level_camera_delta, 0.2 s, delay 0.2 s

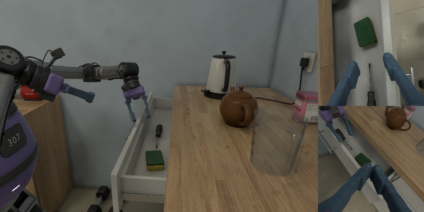R -201 181 599, 73 49 47, 59 -10 -81, 0. L -73 335 836, 27 84 -47, -96 26 -9, 44. Camera 1248, 0 33 95, 100 -1 0

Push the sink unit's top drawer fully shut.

R519570548484527506501 L451501584504502483500
